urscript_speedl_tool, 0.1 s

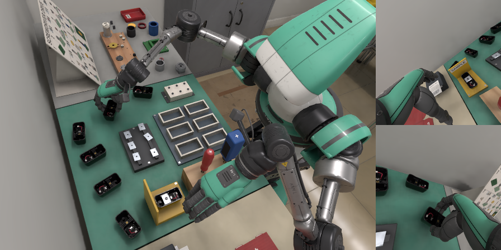R -206 750 609, -1 100 0, -100 -1 9, 36, tips 15 21 124, 23 72 125, 6 71 125, -9 40 62, -20 39 55. L 116 581 225, 0 100 -1, 89 0 45, 96, tips 15 12 123, 21 -106 124, 4 -106 125, -13 -107 122, -28 -104 102. Base. Camera 1584, 9 80 59, 99 -11 0

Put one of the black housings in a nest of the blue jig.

speedl(in_tool([-0.005, -0.105, -0.046, 0.00, 0.00, -0.95]), a=5) # right
rq_move(199) # right
set_thumb([0.000, 0.000, 0.000]) # right
set_index([0.000, 0.000, 0.000]) # right
set_middle([0.000, 0.000, 0.000]) # right
set_ring([0.001, 0.000, -0.017]) # right
set_little([0.000, 0.000, 0.000]) # right
speedl(in_tool([0.000, 0.000, 0.000, 0.00, 0.00, 0.00]), a=5) # left
rq_move(0) # left
set_thumb([0.000, 0.000, 0.000]) # left
set_index([0.000, 0.000, 0.000]) # left
set_middle([0.000, 0.000, 0.000]) # left
set_ring([0.000, 0.000, 0.000]) # left
set_little([0.000, 0.000, 0.000]) # left
set_base([0.000, 0.000, 0.00])
